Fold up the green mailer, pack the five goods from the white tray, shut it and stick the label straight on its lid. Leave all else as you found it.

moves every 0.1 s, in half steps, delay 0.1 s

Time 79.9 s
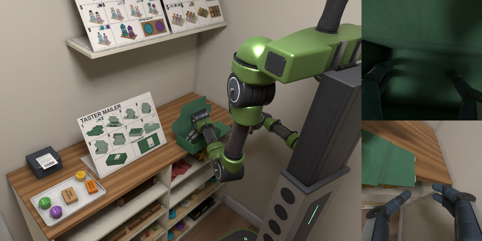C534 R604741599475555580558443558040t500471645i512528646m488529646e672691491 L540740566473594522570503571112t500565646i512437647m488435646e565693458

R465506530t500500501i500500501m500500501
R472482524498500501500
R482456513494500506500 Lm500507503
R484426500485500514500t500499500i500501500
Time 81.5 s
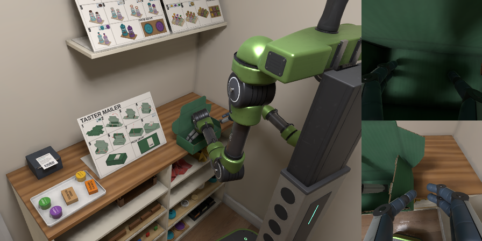C534 R578718584451569554571495571022t500480645i512520646m488520647e669692499 L540740566473594523570503571109t500564645i512442648m488433646e565693458

R452514486472500489500t500495501 Lt500499501m500505502
R452528498473500479500 Li500497500
R457540514474500476500 Lm500503501
R465540528477500477500 Lt500499500i500498500
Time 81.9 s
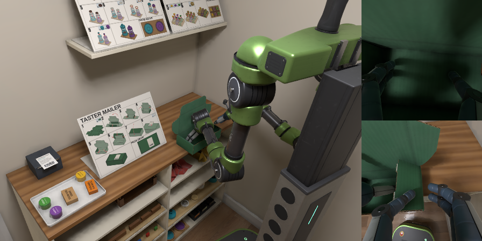C534 R572720583456578544571500571025t500478645i512521646m488520647e665693505 L540740566473594523570503571111t500564646i512439647m488434646e565693458

R473536537482500481500
R474530539491500489500t500497501
R472528535500500500500
R468530528512500512500 Lt500499501
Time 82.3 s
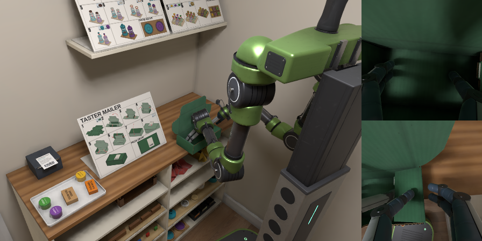C534 R567726588463586536570500571028t500476646i512521646m488520647e656693515 L540740566473594522570503571112t500565645i512438647m488434645e565693458

R469534523518502519500t500500501
R473540521523502523500t500501500
R478546522525502522500t500502500
R482546525520500518500t500503499
